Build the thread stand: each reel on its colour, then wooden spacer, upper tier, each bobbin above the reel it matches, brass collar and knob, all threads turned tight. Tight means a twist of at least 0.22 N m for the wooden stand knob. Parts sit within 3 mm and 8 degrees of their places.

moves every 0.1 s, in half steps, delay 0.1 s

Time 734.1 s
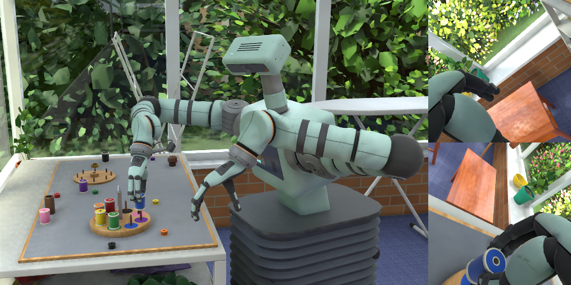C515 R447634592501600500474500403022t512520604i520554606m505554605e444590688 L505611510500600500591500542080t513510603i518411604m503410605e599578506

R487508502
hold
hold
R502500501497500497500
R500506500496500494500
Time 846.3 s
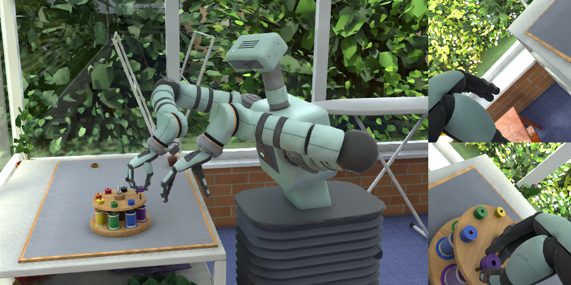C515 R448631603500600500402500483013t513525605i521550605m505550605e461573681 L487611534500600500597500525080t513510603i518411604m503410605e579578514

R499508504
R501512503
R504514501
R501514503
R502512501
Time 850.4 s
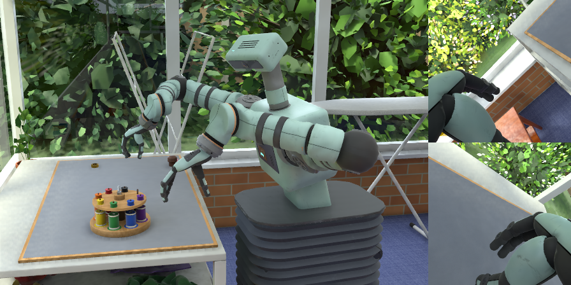C515 R432625670500600499407500537032t513517605i520561606m505561605e466578733 L487611534500600500597500525080t513510603i518411604m503410605e579578514

R504504606501520498500
R507504605501520498500
R511506604502520501500
R516508604502520501500
R518508602503520499500
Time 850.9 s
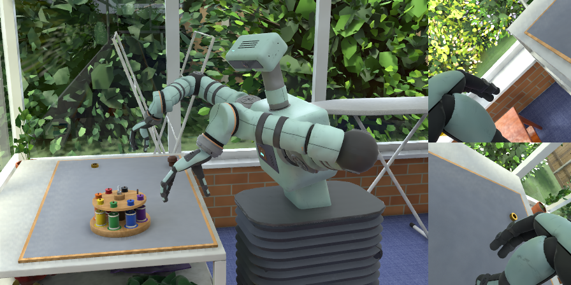C515 R434628699500600500416500554032t513517605i520561606m505561605e482577754 L487611534500600500597500525080t513510603i518411604m503410605e579578514

R523510602500520500500
R525512601500520500500
R528512599500522500500
R532514599502522501500
R535518598503520499500
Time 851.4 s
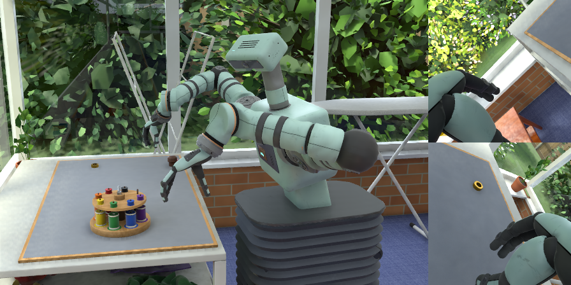C515 R441632727500600499428500570032t513517605i520561606m505561605e504573766 L487611534500600500597500525080t513510603i518411604m503410605e579578514

R537520597501520498500
R541522593500520500500
R541526592502522501500
R543530588502524501500
R543540581500524500500e534494500
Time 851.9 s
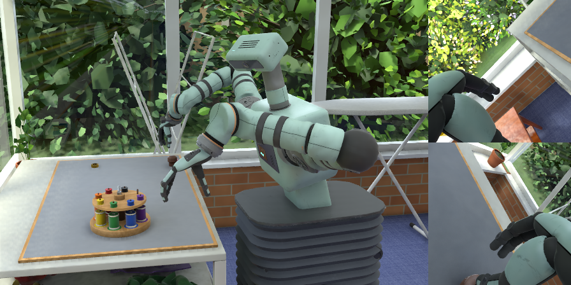C515 R451639753500600500444500583032t513517605i520561606m505561605e524567769 L487610534500600500597500525080t513510603i518411604m503410605e579578514

R539546569500522500500
R526542546500518500500
R514532520501512498500
R506516506
R502502501502502501500
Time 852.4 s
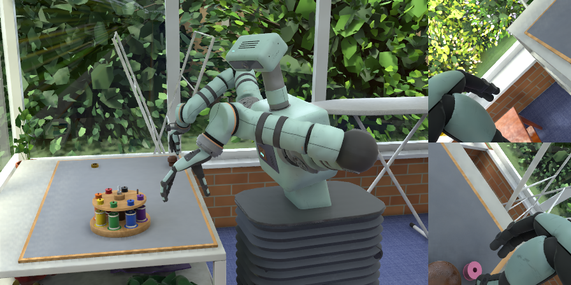C515 R459650766501600500458501591032t513517605i520561606m505561605e528566769 L487610534500600500597500525080t513510603i518411604m503410605e579578514

hold
hold
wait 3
R501498498
hold
hold
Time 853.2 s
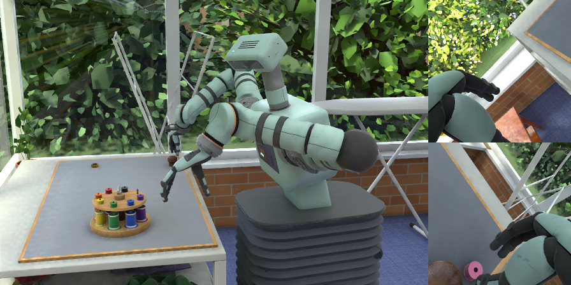C515 R458650766500600500458500591032t513517605i520561606m505561605e527566769 L487611534500600500597500525080t513510603i518411604m503410605e579578514

hold
R503506499
R503518497
R503526497
R503528499t500504500i500496500m500497500
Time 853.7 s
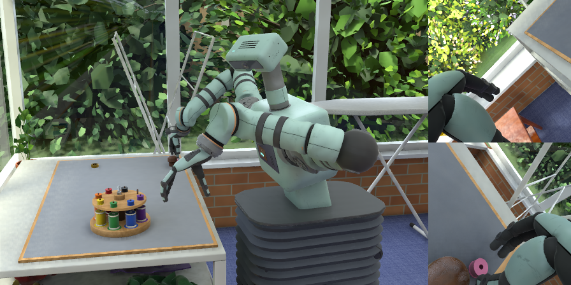C515 R459653766500600500458500591032t513517605i520561606m505561605e525567769 L487611534500600500597500525080t513510603i518411604m503410605e579578514

R502524501t500506500i500494500m500495500
R502516501t500506500
R502506501t500506500i500494500m500495500
Rt500505500i500494500m500495500
Rt500506500i500494500m500495500
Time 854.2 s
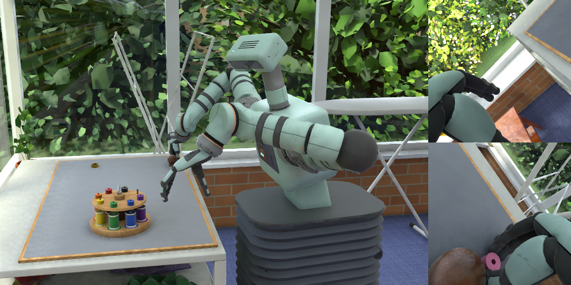C515 R459658766500600500458500591019t513523605i520554606m505556605e522568769 L487611534500600500597500525080t513510603i518411604m503410605e579578514

Rt500504500i500498500m500495500
Rt500501499m500495500
Rm500495500
R502496501t500508498i499495499m500499499
R502482501498498499500t501513497i499493498m500499498
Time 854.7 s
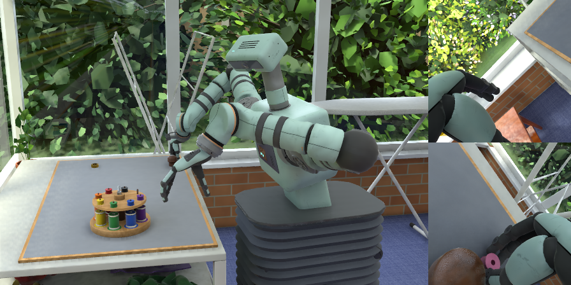C515 R459658766500600500458500591015t513523605i520552606m505550606e522568769 L487611534500600500597500525080t513510603i518411604m503410605e579578514

R499464497498496499500m500499498
R496436488499492502500m500497498
R489416477499486502500e536490500
R480414461500480500500i499493498m500496499e523498502
R471420445500478500500t502512497i499492498e499502502
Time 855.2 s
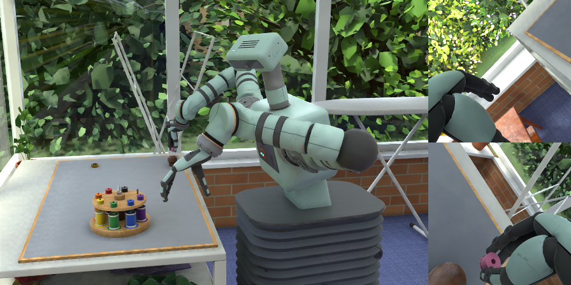C515 R456643762500600499451500587013t512526605i520552606m505551605e529565769 L487610534500600500597500525080t513510603i518411604m503410605e579578514

R464432434500478500500t502513496i498492497m500495498e478508501
R461442424500476500500i498491497
R462454416500474500500
R464460412500476500500
R467466409500476500500
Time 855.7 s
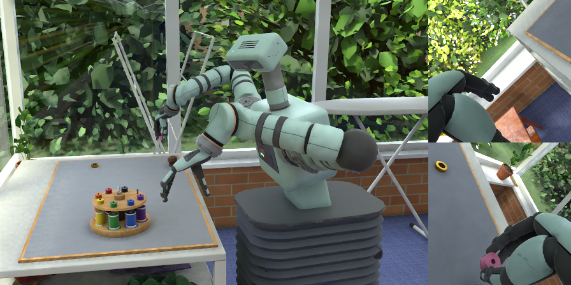C515 R446627741500600500432500573013t512526605i520552606m505551605e523567769 L487611534500600500597500525080t513510603i518411604m503410605e579578514

R468472407499476502500
R471478404497476501500
R473482403498476499500
R476484402500476500500
R479486399499476502500e419514460
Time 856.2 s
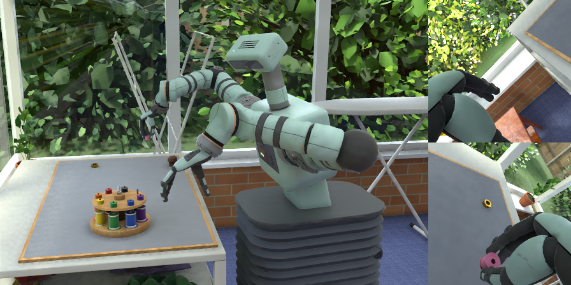C515 R437621715501600500417500556013t512526605i521552606m505551605e501573765 L487611534500600500597500525080t513510603i518411604m503410605e579578514

R484492398497474501500e423512453
R488494398497474501500
R492496399500476500500
R496498399500476500500
R499500397497476501500
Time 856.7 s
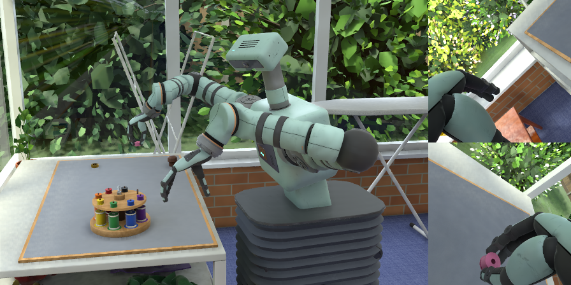C515 R433620686501600501406500535013t512526605i521552606m505551605e480577751 L487611534500600500597500525080t513510603i518411604m503410605e579578514

R503502399497476501500
R506504400500476500500t503513496
R511506400500476500500
R513506398497474501500
R516508402497474501500
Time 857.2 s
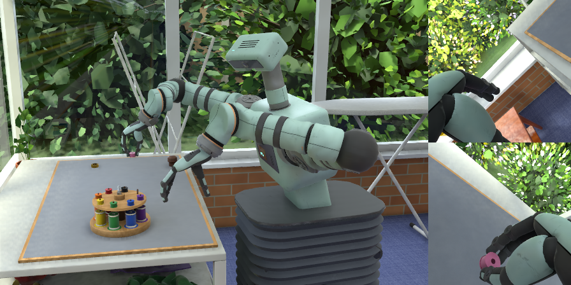C515 R434622657501600501401501512013t513526605i521552606m505551605e465580731 L487611534500600500597500525080t513510603i518411604m503410605e579578514

R520510403497474501500
R524514404498474499500
R526516405498474499500
R528518406497472501500e485538424
R529520413497472501500e491544431
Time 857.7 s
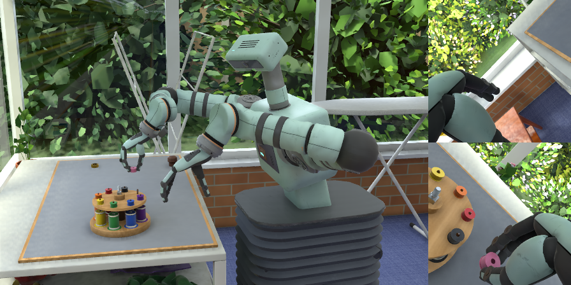C515 R439626629501600501401501487013t513526605i521552606m505551605e457585709 L487611534500600500597500525080t513510603i518411604m503410605e579578514

R527522425498472499500
R520516452497476501500
R511514481497484501500
R503506497
hold
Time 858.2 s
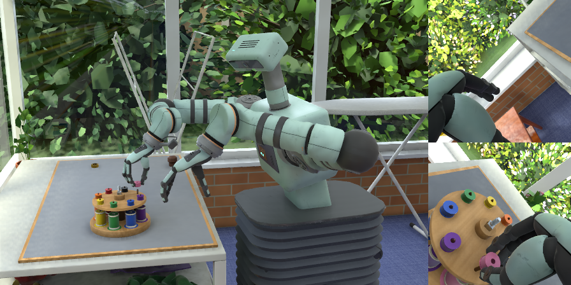C515 R445631614500600500406500467013t513526605i521552606m505551605e456593696 L487611534500600500597500525080t513510603i518411604m503410605e579578514

hold
hold
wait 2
R502496505
hold
R501496504
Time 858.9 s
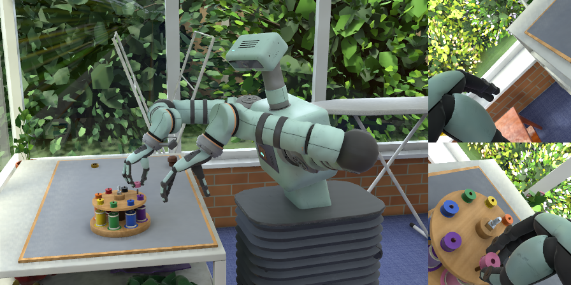C515 R444631614500600500406500467013t513526605i521552606m505551605e456594697 L487611534500600500597500525080t513510603i518411604m503410605e579578514

hold
hold
hold
R504500501
R504506499
R502510501
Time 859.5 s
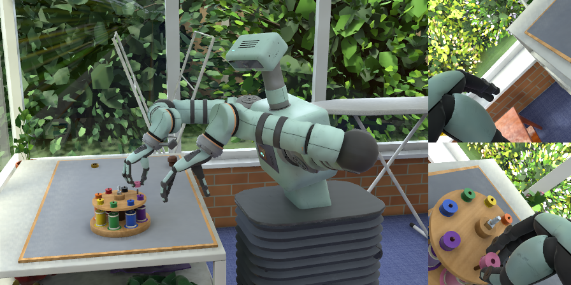C515 R444631615500600500406500467013t513526605i521552606m505551605e456594697 L487611534500600500597500525080t513510603i518411604m503410605e579578514

R501514503
R501520503
R501520504
R501512504
hold
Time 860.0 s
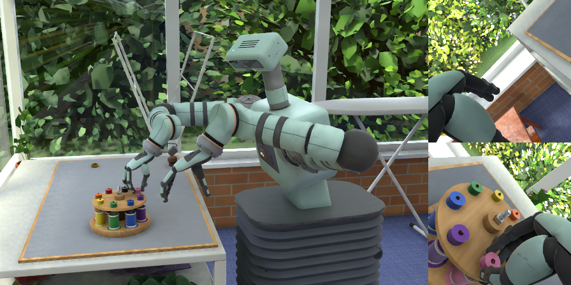C515 R444637614501600500406500467013t513526605i521552606m505551605e456597697 L487611534500600500597500525080t513510603i518411604m503410605e579578514

hold
hold
Re498490499
Re498460499
Re501440498
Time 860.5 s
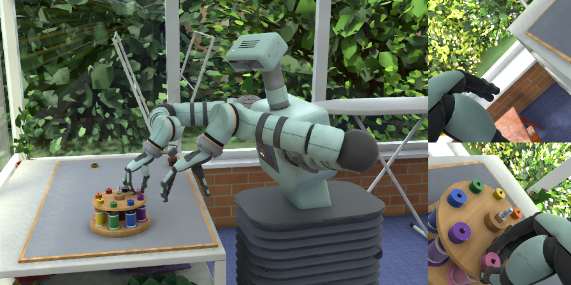C515 R444637615500600500406500467013t513526605i521552606m505551605e456596697 L487611534500600500597500525080t513510603i518411604m503410605e579578514

Re506434496
Re506446496
hold
hold
hold
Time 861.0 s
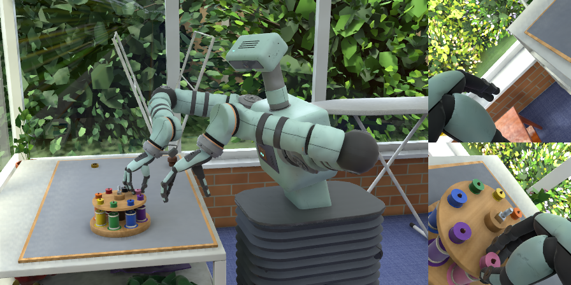C515 R444637615500600500406500467013t513526605i521552606m505551605e457582697 L487611534500600500597500525080t513510603i518411604m503410605e579578514

hold
hold
Rt501507498i499495498m500498499
R501496503t500501500i500499500m500499500
Rt500499500i500501500m500501500
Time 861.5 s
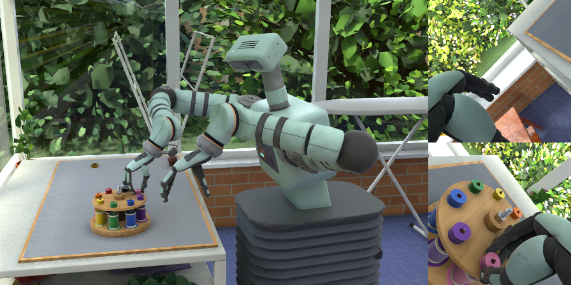C515 R444637615500600500406500467013t513526605i521552606m505551605e457582697 L487611534500600500597500525080t513510603i518411604m503410605e579578514

Rt500499500i500502500m500502500
Rt500498500i500502500m500503500
R503494503t500498500i500503500m500503500
R503482503t500494499i500507499m500507500
R499468508500502500500i499506499
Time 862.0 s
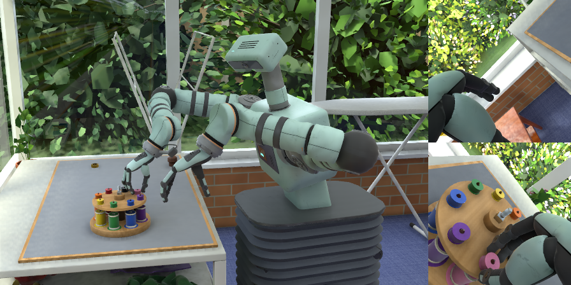C515 R444637615500600500406500467019t513523605i521555606m506554605e457582697 L487611534500600500597500525080t513510603i518411604m503410605e579578514

R485462535500508500500
R470464566500514500500t500499500
R460474586500516500500
R456486592500516500500t500497500i500503500m500504500
R455494594500514500500t500493500i500507500m500507500
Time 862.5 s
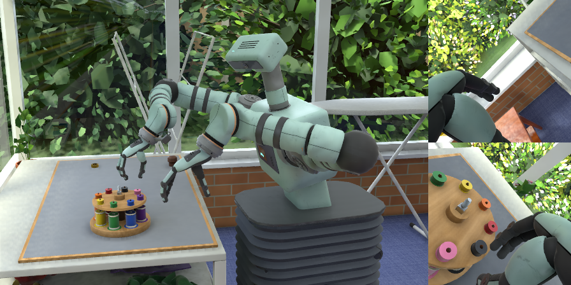C515 R438629627500600499403500475030t513518604i520561605m506560605e458577708 L487611534500600500597500525080t513510603i518411604m503410605e579578514

R456498592502514501500
R456500592502512501500i500504500
R456504592500512500500m500502500
R455506594500512500500
R455506594502512501500
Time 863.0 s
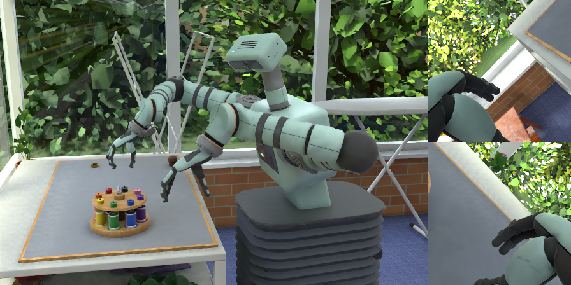C515 R425629653500600499401500488043t512512604i520567605m506567605e464578730 L487611534500600500597500525080t513510603i518411604m503410605e579578514

R456508592502512501500
R457510591500512500500e529500544
R456510592500512500500e528502540
R458510593500512500500e527508537
R458512593502512501500e521510529
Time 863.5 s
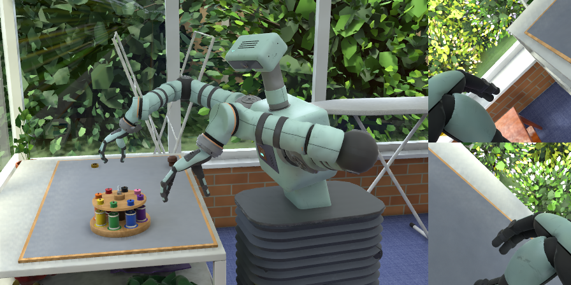C515 R413632678501600500400501499043t512511604i520567605m506567605e473580744 L487611534500600500597500525080t513510603i518411604m503410605e579578514

R456512592502512501500e519508524
R457514591499512502500e515508518
R457514591499512502500
R458514591502512501500
R457516591502512501500
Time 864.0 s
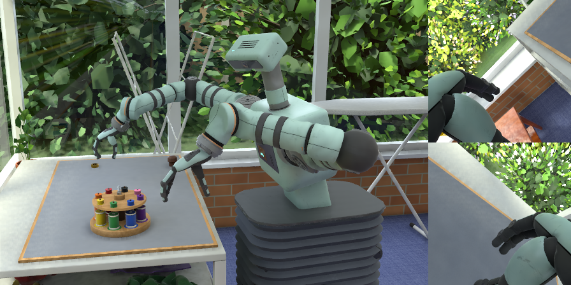C515 R400637704500600499401501510043t512511604i520567605m506567605e479582752 L487611534500600500597500525080t513510603i518411604m503410605e579578514

R457518591499512502500
R457518591499512502500
R457518589502512501500
R458520587502514501500
R459524583501514503500
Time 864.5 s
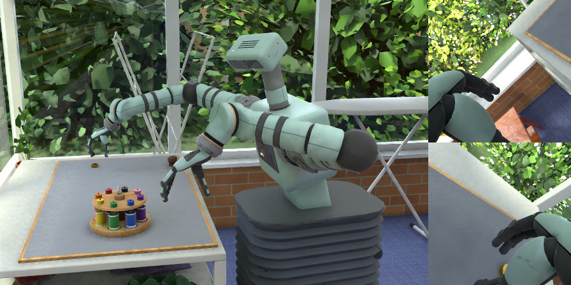C515 R387643730501600500402501522043t512511604i520567605m506567605e479586752 L487611534500600500597500525080t513510603i518411604m503410605e579578514

R464524576501514503500
R474522554500514500500
R485518531502510501500
R495508513501506503500
hold
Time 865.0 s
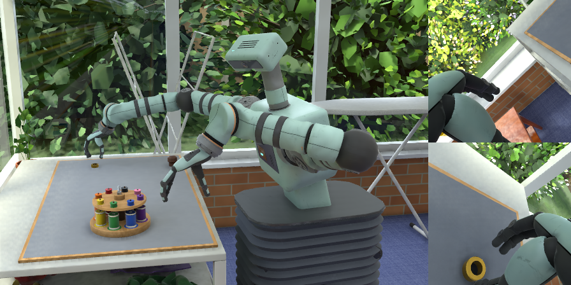C515 R379650747501600500406501533043t512511604i520567605m506567605e474593748 L487611534500600500597500525080t513510603i518411604m503410605e579578514

hold
hold
hold
hold
R501496496
R502496494
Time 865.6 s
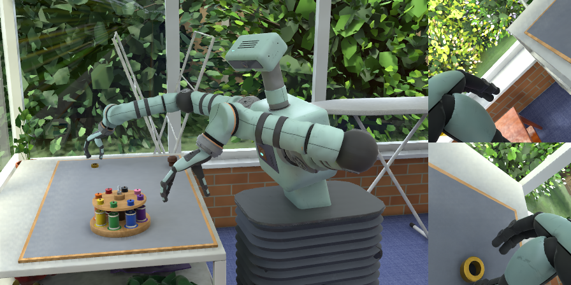C515 R378650748500600500406500534043t512511604i520567605m506567605e474593748 L487611534500600500597500525080t513510603i518411604m503410605e579578514

hold
hold
hold
R503506499
R504516499e492504493
R504526499
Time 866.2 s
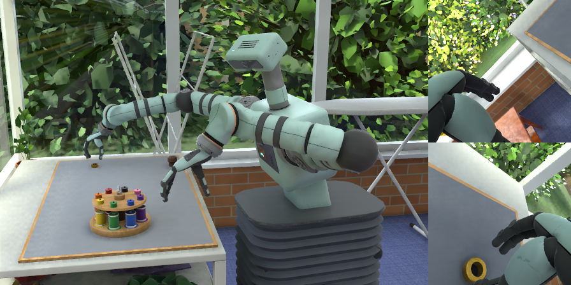C515 R378651747500600500406500534043t512511604i520567605m506567605e474593748 L487611534500600500597500525080t513510603i518411604m503410605e579578514

R503528499t500503500i500498500m500498500
R502524501t500506500i500495500m500495500
R503516499
R503506499i500495500m500495500
Rt500504500i500495500m500496500
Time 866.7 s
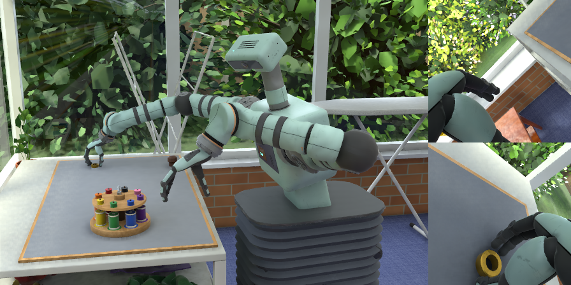C515 R379658747500600500406500534035t513516604i520563605m506564605e473596747 L487611534500600500597500525080t513510603i518411604m503410605e579578514

Rm500496500
Rt500504500i500496500m500496500
Rt500504500i500496500m500496500
Rt500504500i500496500m500496500
R503494499t500500499i500501500m499500500
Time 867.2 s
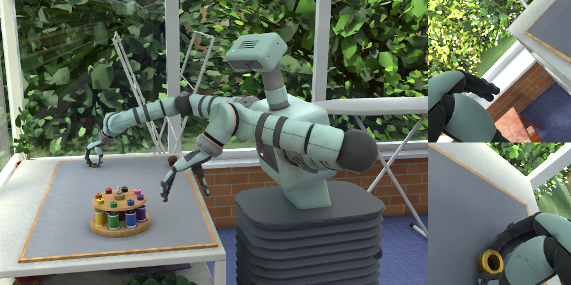C515 R378658747500600500406500534026t513520604i520558605m506558605e473596747 L487611534500600500597500525080t513510603i518411604m503410605e579578514

R506484494t500505499i500498500m500499500
R510470484500498500500t501511498i499496499m500497499
R520460456t501514497i499493498m500494498
R530458428500496500500t501512497
R536460413t501513497i499491498m500492498
